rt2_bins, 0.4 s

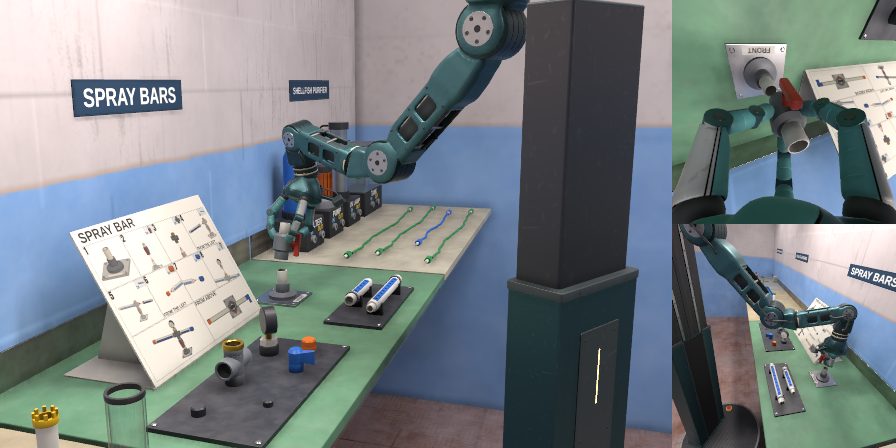R 552 151 150, -5 47 -88, -9 88 47, 38, tips 0 -22 150, 25 14 151, -27 16 152. Base. Camera -782 1040 504, 77 -60 -20, -62 -79 -1

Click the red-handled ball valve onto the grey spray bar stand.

0 129 132 121 99 126 130 216 128 128 128 128 128 128 128 128 128 128 128 128
